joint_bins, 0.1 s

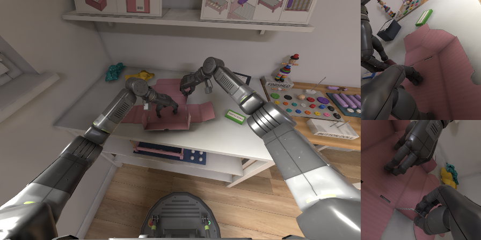R joints 78 12 -58 49 82 -64 -67, 675 -40 53, 31 -1 -95, 6 100 0, 0, tips 15 39 124, 23 52 125, 6 52 126, -10 40 64, -21 39 58. L joints 56 22 -41 83 66 -79 -32, 553 71 17, 1 1 -100, -35 94 0, 68, tips 16 -7 124, 23 -91 125, 6 -89 124, -10 -41 65, -22 -39 58. Torso joints 216. Base. Head 0 46. Camera 129 -1 514, 61 0 -79, 0 -100 0

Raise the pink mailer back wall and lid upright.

127 132 127 138 125 129 135 0 128 128 128 128 128 128 128 128 128 128 128 127 128 128 127 128 128 128 128 128 128 128 198 128 128 128 128 128 128 128 128 128 128 128 128 128 128 128 128 128 128 128 128 128
